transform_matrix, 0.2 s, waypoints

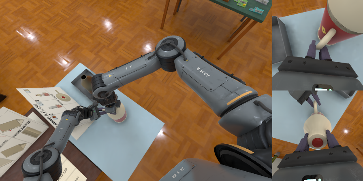R 427 -31 240, 0 -1 -100, 78 -63 0, 56. L 495 36 76, -12 -63 -77, -98 18 0, 17. Base. Camera 206 -32 986, 30 -21 -93, -58 -82 0
right matrix: 0.629 0.777 -0.001 0.427 0.777 -0.629 -0.005 -0.031 -0.005 0.002 -1.000 0.240; gripper: 0.056
left matrix: -0.143 -0.983 -0.117 0.495 -0.757 0.185 -0.627 0.036 0.637 -0.001 -0.770 0.076; gripper: 0.017
base: 0.000 0.000 0.000

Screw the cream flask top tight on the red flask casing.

right matrix: 0.930 0.367 0.009 0.428 0.367 -0.930 -0.005 -0.031 0.006 0.008 -1.000 0.238; gripper: 0.046
left matrix: -0.145 -0.983 -0.116 0.494 -0.757 0.186 -0.626 0.036 0.637 -0.003 -0.771 0.076; gripper: 0.000
